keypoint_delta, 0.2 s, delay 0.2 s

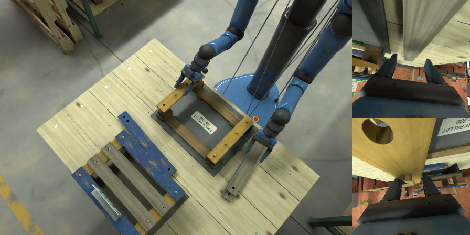R 25 1187 655, -54 65 -53, 70 0 -71, 53. L 376 1258 335, -44 65 -62, 82 0 -58, 72. Base. Camera 1328, 0 92 39, 100 0 0

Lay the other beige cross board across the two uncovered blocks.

R502504498506500492493501506 L500501501500500499500500500 B500500500
